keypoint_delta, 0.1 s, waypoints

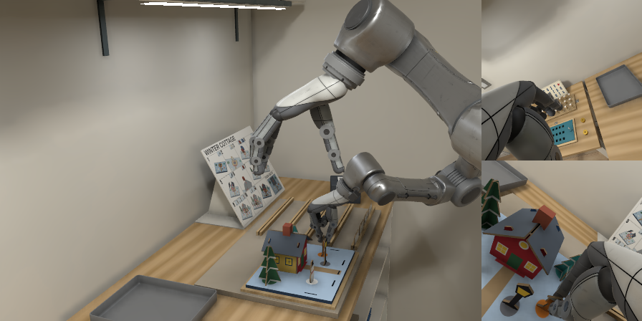R 208 582 1249, 0 100 0, -89 0 45, 0, tips 16 38 135, 18 54 135, 7 48 71, -10 45 64. L 85 216 740, 0 100 0, 99 0 -13, 104, tips 9 10 133, 25 -112 135, 6 -113 135, -11 -113 131. Base. Camera 1465, -1 27 96, 100 3 0

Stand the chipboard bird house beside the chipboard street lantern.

R501499501498500498498500498t500499499i499505501m500500500r500500500 L500500500499501499499500499 B500501500
